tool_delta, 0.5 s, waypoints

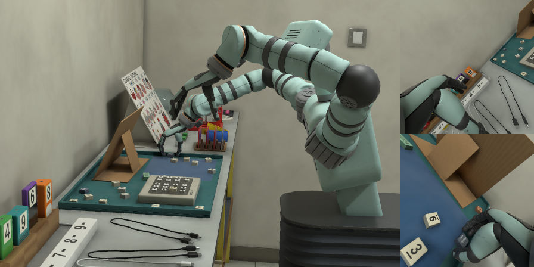R -88 592 2328, 0 100 0, -100 0 -4, 35, tips 12 15 105, 18 63 106, 3 63 105. L -2 299 1537, 0 100 0, 100 0 -9, 81, tips 13 10 103, 18 -89 104, 3 -90 105. Base. Camera 616, 1 22 98, 100 -3 0

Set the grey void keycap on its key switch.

R501501501500500500469t501511499i500489499m500490500 L500500500500500500500 B500500500
